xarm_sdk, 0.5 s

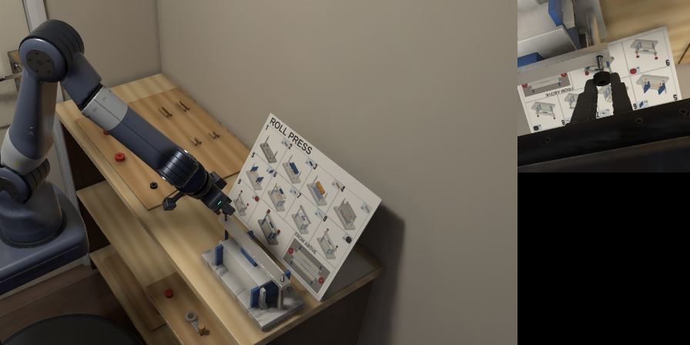R 440 -301 170, 57 0 -82, 1 100 0, 20. Base. Camera -165 -1126 1122, 50 59 -63, 78 -62 4
arm.set_servo_cartesian([439.7, -300.6, 169.5, 179.8, 34.9, 179.2])
arm.set_gripper_position(154)
base.move(0.0, 0.0, 0.0)

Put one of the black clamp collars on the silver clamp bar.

arm.set_servo_cartesian([439.0, -299.6, 165.7, 179.8, 34.9, 179.2])
arm.set_gripper_position(3)
